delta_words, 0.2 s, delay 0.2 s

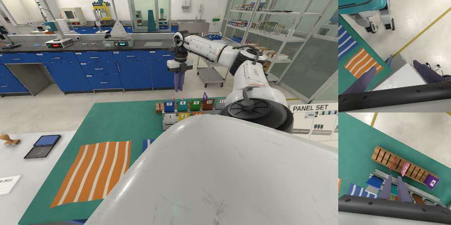R 56 367 618, 0 100 -1, 93 1 38, 18. L -377 211 -79, 0 100 0, -47 0 -88, 128. Base. Head -62 42. Camera 549, 0 67 74, 100 0 0

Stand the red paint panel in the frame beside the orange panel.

R left 23 down 10 away 28 cw 15 tipright 1 L right 0 B500500500 E500500
